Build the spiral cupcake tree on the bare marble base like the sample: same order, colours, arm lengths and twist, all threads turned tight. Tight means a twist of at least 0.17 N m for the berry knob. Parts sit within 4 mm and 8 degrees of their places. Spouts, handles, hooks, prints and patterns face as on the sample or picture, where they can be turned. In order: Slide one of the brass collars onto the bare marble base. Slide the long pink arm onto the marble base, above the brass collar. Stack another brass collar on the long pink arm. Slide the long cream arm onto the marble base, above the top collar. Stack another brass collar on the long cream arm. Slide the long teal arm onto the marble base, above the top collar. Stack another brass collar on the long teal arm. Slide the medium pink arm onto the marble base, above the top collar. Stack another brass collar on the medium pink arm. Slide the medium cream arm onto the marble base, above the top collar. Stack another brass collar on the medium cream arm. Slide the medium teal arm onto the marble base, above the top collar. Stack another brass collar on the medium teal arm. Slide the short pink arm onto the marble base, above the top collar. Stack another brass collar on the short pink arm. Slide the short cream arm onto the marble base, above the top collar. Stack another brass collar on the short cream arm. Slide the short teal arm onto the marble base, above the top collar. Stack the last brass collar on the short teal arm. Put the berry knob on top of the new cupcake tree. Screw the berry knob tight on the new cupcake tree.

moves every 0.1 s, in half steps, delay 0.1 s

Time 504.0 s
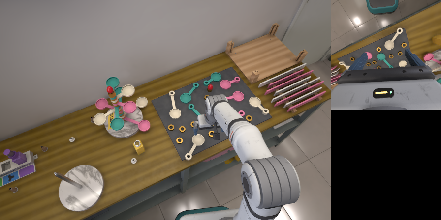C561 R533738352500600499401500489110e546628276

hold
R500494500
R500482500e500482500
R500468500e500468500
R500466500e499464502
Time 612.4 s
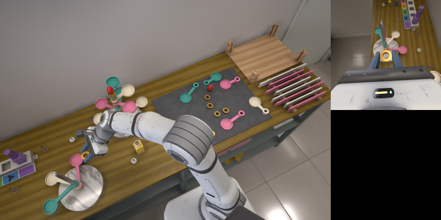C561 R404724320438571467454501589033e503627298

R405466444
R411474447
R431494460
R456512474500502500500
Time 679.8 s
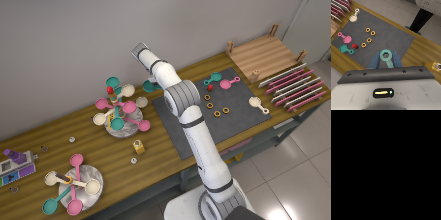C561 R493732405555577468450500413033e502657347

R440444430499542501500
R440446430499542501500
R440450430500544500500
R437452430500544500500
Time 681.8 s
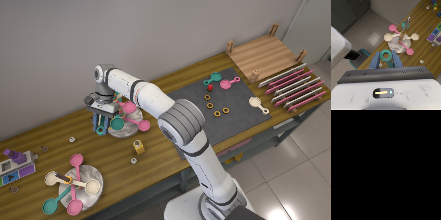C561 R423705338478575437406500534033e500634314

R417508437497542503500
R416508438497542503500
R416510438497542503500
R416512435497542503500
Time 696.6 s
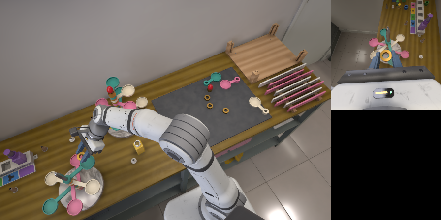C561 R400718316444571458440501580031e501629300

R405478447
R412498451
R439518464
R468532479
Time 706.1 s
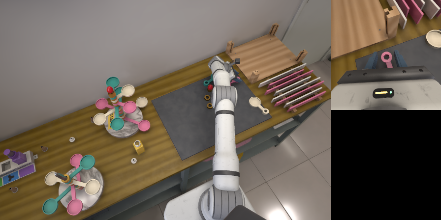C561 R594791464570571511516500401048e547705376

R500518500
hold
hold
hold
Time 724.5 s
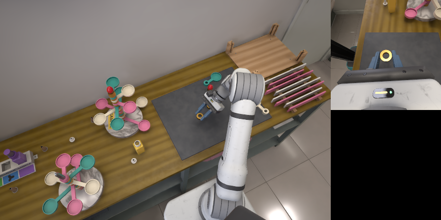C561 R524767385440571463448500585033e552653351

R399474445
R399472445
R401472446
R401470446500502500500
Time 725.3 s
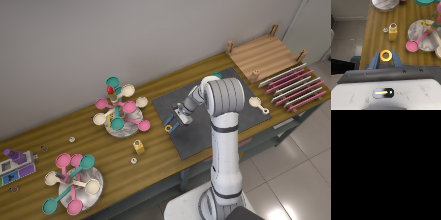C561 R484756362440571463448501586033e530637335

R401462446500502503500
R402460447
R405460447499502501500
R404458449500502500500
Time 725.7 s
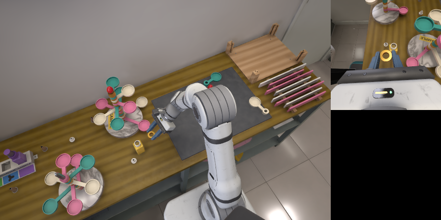C561 R467749353439571464449500586033e522632324

R402456447
R404454449499502501500
R404452449499502501500
R405452450
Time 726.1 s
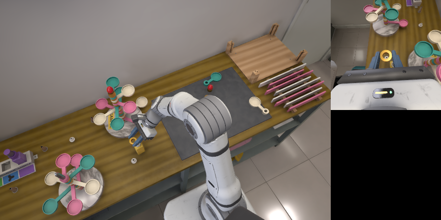C561 R445740341439571464450501587033e516628313

R404450449501502501500
R407450448500504503500
R405448450
R405450450499502501500
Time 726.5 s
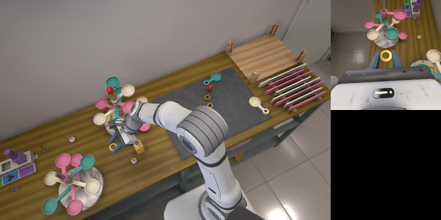C561 R427731330438571466452500588033e512626304

R405450450500502500500
R407452448
R407452448500502500500
R404456449499502501500
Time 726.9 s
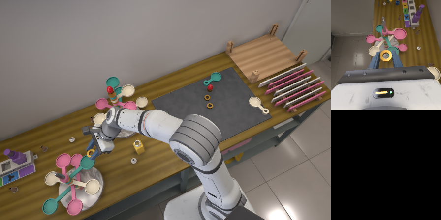C561 R410722322438571466453500588033e508626298

R402460447
R402466447500504503500
R405480447
R411498452
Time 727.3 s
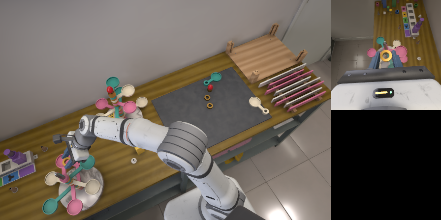C561 R391714311438571467454501589033e501628295

R436520467
R464532484
R487530494
R496520496
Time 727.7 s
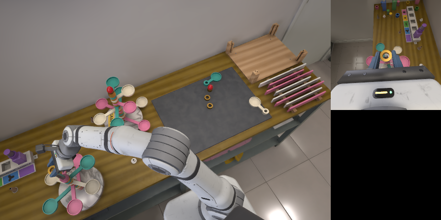C561 R377718304437571468455500589033e492632294

R499510499
hold
hold
hold
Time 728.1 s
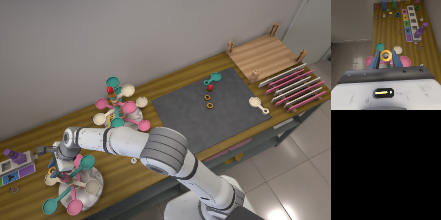C561 R376720303437570468455500589033e490633295

hold
R500508497
R497518495
R497526495
R497526497
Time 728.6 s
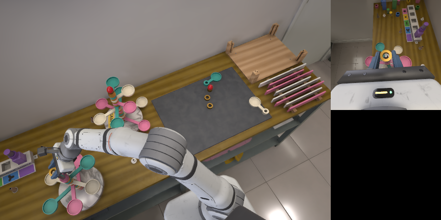C561 R376722303437571468455500589033e489634295

R500524500
R501526501
R500528500
R500534500
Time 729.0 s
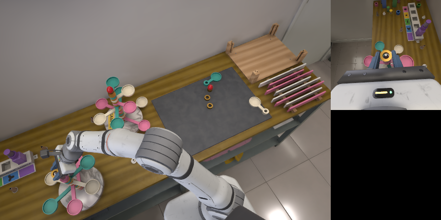C561 R376727303437570468455500589033e487635295

R500546500
R501560499
R500558500
R500544500
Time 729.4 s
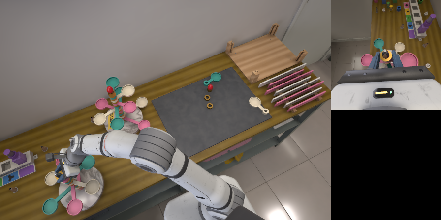C561 R376737302437570468455500589033e483638297

R501526501
R503516500
hold
hold
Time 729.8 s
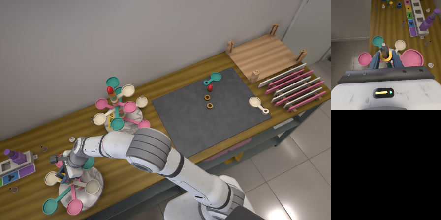C561 R376742303437570468455500589033e480641298

R500500500
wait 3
R500500500500500500512
hold
hold
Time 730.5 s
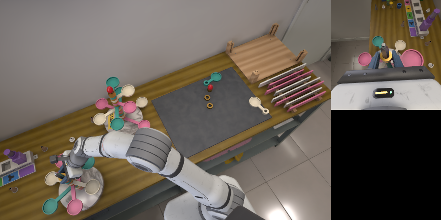C561 R376742303437570468455500589035e480641298

hold
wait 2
R517490508
R533480517
R552468525
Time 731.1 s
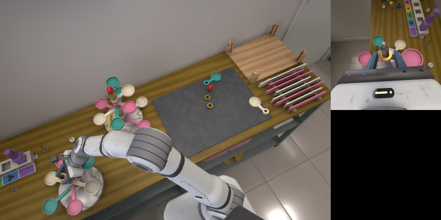C561 R377742303437570468455500589045e480640298

R561464531501500499503
R580472537
R596484543
R607500545499502499500
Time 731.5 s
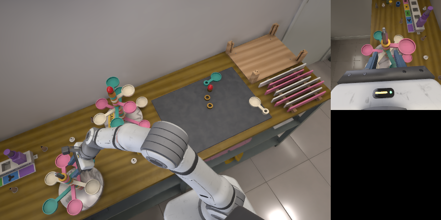C561 R391735310437571468455500589048e490634299

R609510546
R609518544
R609520544
R609524544500502500500
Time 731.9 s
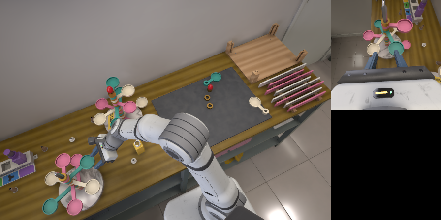C561 R410737318437571468456501590048e502629301

R607526545
R607528545501502499500
R607528545501502499500
R607530542500504500500
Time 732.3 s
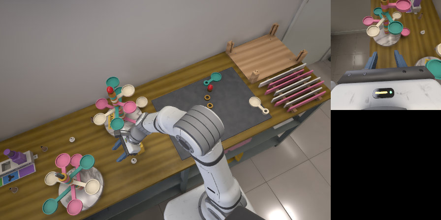C561 R434742328436570469457500590048e510627305

R607530542500504500500
R609530544500506497500
R607528545500506497500
R607528545501506499500
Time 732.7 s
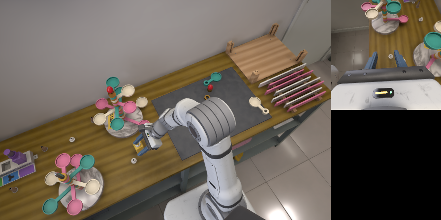C561 R455748336435570472460500592048e518627311

R607528545500506500500
R607528545500508500500
R609528546500508497500
R609526546500510497500
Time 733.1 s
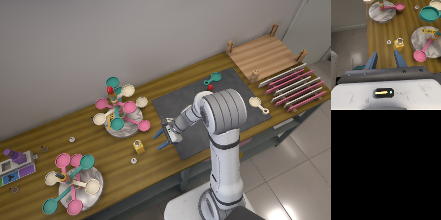C561 R476753345433570475465500594048e526628319

R609524546500510497500
R609524546500512500500
R609522546500512500500
R610522548501514499500
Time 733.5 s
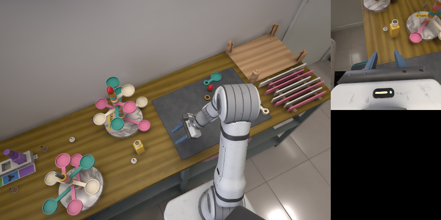C561 R498757354431570480472500596048e537631326

R610520548500514497500
R612520546500516497500
R612518549501516499500
R612516549501516499500
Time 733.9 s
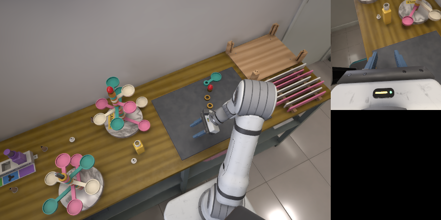C561 R517760362430570486481501598048e550635331

R610514548500518500500
R610514548499518499500
R610514548499518499500
R610512548501520499500
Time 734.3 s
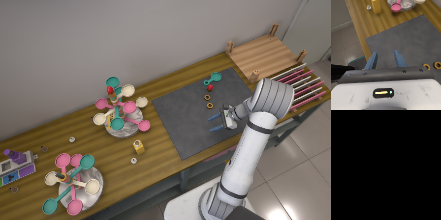C561 R541764373429570495494501600048e564640334

R610510548501520499500
R612510546501520499500
R610510548500520500500
R610510548500522500500
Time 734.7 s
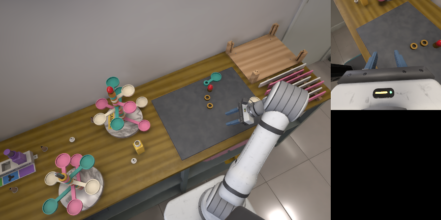C561 R561765381429570504506500600048e576646336

R610510548500522500500
R610510545501522499500
R610512545500522500500
R610514548500522500500
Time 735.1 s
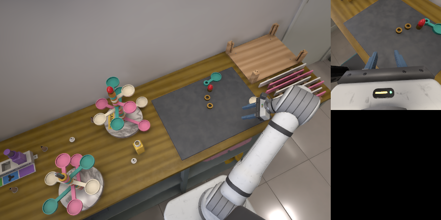C561 R583767391430570514520500598048e587654336

R610518548500522500500
R609522546501522499500
R607526545501522499500
R599538543501520499500
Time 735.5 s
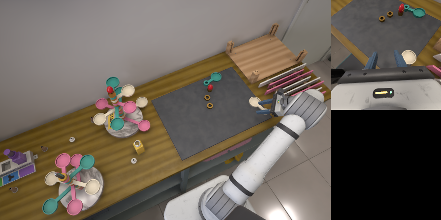C561 R607771401434570526536500593048e598665338

R586550536500518500500
R554554524
R525550511500506500500
R504536504
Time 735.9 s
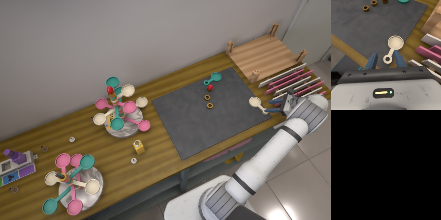C561 R622781407436570532545501589048e607679339

R499522501
R499510501501500499500
hold
hold
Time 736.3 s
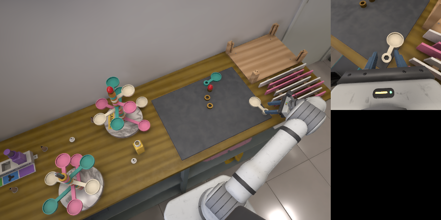C561 R622785408437570533546500589048e608683340

hold
R500514500
R499528501
R499540501
R500536500
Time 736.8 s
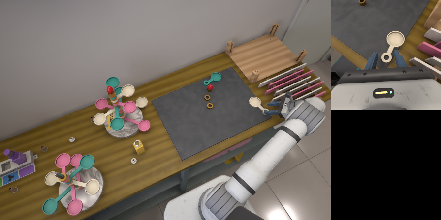C561 R622787408437570533546500589048e609685341

R499528499
R500516500
R500508500
hold
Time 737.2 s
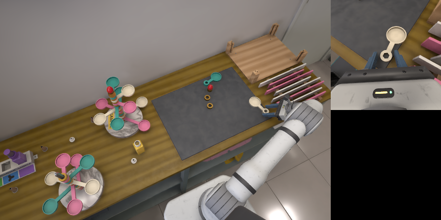C561 R622794408437570533546500589048e610689342

hold
R500500500500500500481
hold
hold
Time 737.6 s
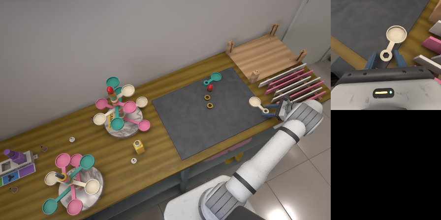C561 R622794408437570533546500589048e610689342

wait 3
R500500500500500500495
hold
hold
R500478500
R494456497
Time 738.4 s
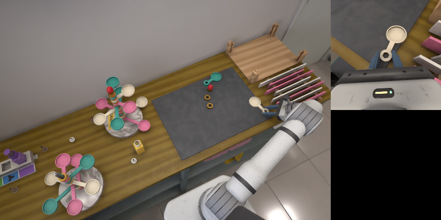C561 R622794408437570533546500589033e610689342

R471438490499498499500
R444436479499496499500
R416440471499494499500
R403448464499492499500
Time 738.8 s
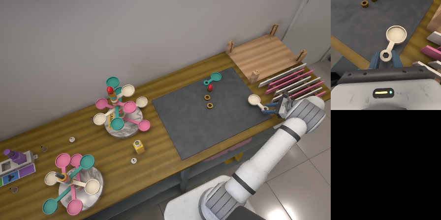C561 R617784406437571532545500589033e606678340

R395456462499490499500
R392458462499490499500
R390460461499490499500
R392460462500490497500
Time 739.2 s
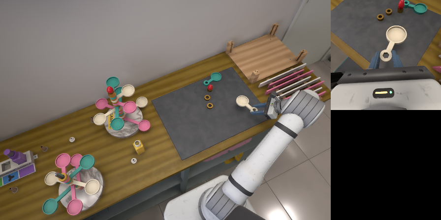C561 R597775399436572528540500592033e594661338

R392462462500490497500
R392464462499490499500
R390464461499490499500
R392464459499490499500
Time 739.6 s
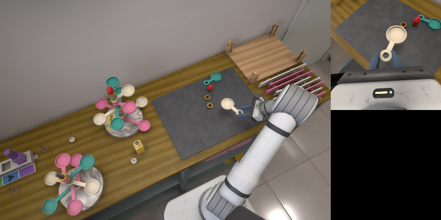C561 R575767391436574523534500594033e581648334

R390464461499488499500
R392464462499488499500
R392464462499488499500
R392464459500490500500
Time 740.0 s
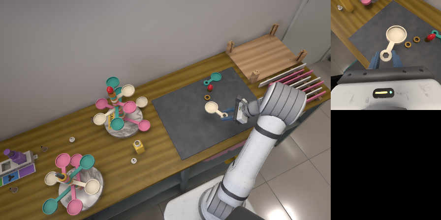C561 R553760383436575518527500596033e567638329

R392464459500488500500
R392466462500488500500
R390464461499486501500
R390464461500486503500
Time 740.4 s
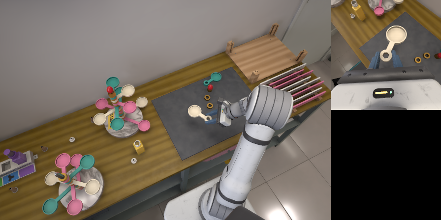C561 R531753375436576512519500598033e554630321

R392464459500484503500
R393464458502484504500
R391464456500482506500
R391464454499484507500
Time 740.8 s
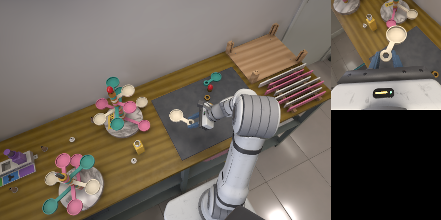C561 R510747367434575506509500600033e543625312

R393466452499484507500
R393468452500486506500
R394468451500488506500
R392468449500490506500
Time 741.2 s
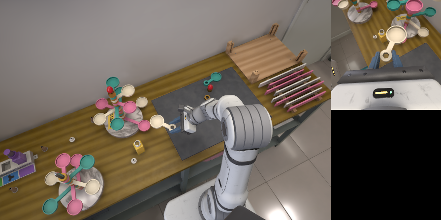C561 R488740357431573498498501600033e536622304

R394468451499490504500
R394468451500492503500
R394470451500492503500
R392470449500492503500
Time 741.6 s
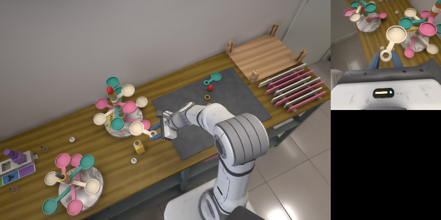C561 R467734347430572494492501600033e531620296

R393470452500492503500
R393468452500494503500
R393468452499494501500
R392470449499494501500
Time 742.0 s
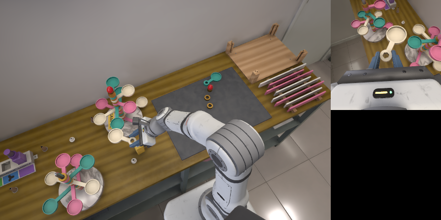C561 R449729338430571491487500599033e528620292

R391472451499494501500
R391472451500494503500
R393472452501494501500
R393472452500494500500
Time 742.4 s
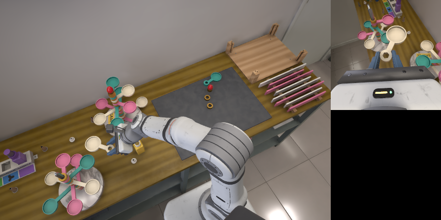C561 R425723326431571487482501598033e522621291

R390474452499494501500
R390474452499494501500
R391476451
R391478451501496501500
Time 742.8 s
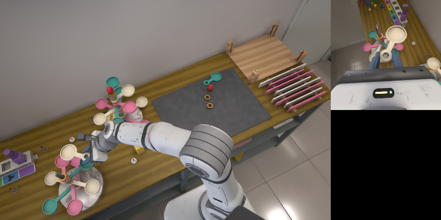C561 R404718316431571484478501598033e512623291

R393484452501496501500
R400492456499496501500
R422506467499498501500
R451516480
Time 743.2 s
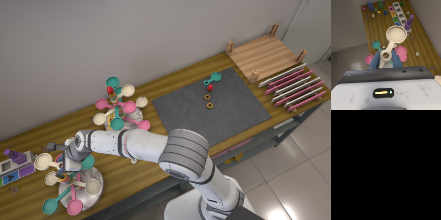C561 R386715307432571483476500597033e500627290

R475520491
R490516499
hold
R500504500
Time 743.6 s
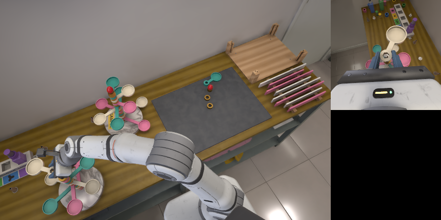C561 R377719303432571482475500597033e494630291

hold
hold
hold
R497510500
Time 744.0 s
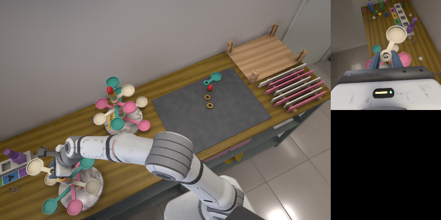C561 R376719303432571482475500597033e493631291

R496520499
R496528499
R499528499
R500528500
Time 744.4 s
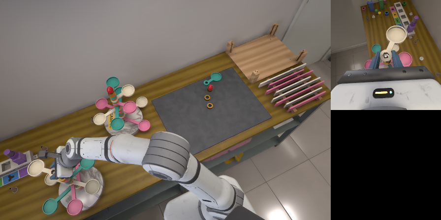C561 R376723303432571482475501597033e491632291

R500530500
R500536500
R500546500
R500552500
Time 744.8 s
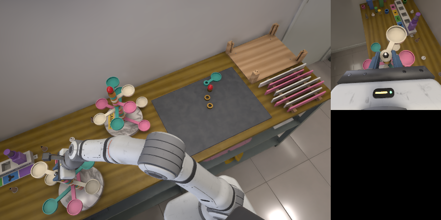C561 R376729303432571482475501597033e489633292

R501550501
R501536501
R500520500
hold
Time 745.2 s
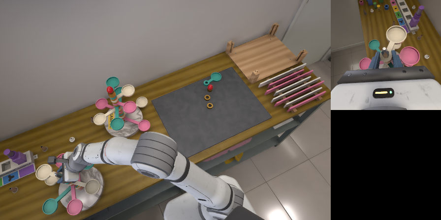C561 R376739303432571482475501597033e484637293

R501502501
hold
hold
R500500500
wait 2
